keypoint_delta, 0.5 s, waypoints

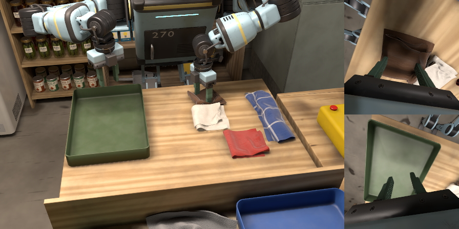R -227 679 1053, -2 100 0, 79 1 61, 45. L 107 811 1138, 3 100 -5, 47 -6 -88, 73. Base. Camera 832, -1 62 78, 100 1 0

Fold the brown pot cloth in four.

R500500499499500501499500501 L497500506504499491496501508 B500500500
